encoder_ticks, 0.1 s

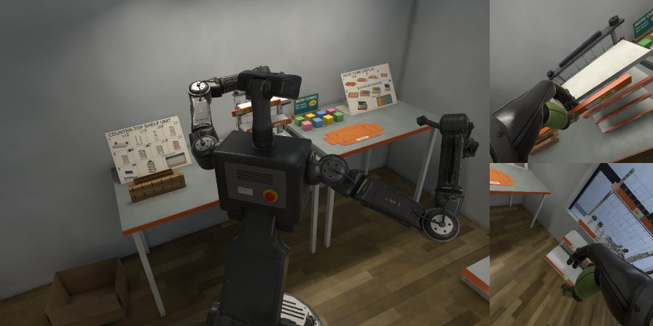R joints 142 113 -96 114 68 -99 21, 291 -582 1150, 7 -5 -100, 86 -50 8, 42, tips 15 18 124, 24 75 125, 6 75 125, -10 40 66, -21 39 59. L joints 114 32 -102 83 67 -97 92, 597 235 1164, 7 7 -99, -69 -72 -10, 5, tips 15 -37 125, 24 -57 125, 6 -57 125, -10 -43 56, -22 -42 51. Torso joints 452. Base. Camera -837 -321 1798, 77 35 -53, 37 -93 -7
3663,3335,955,3348,2819,924,2292,42,15,18,124,24,75,125,6,75,125,-10,40,66,-21,39,59,3347,2411,891,2997,2811,948,3095,5,15,-37,125,24,-57,125,6,-57,125,-10,-43,56,-22,-42,51,452,0,0,2048

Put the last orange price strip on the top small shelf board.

3663,3337,956,3350,2819,923,2292,42,15,18,124,24,75,125,6,76,125,-10,40,66,-21,40,59,3318,2306,889,2835,2797,988,3055,0,17,-49,121,23,-51,123,5,-52,123,-11,-42,56,-21,-41,51,453,0,0,2048
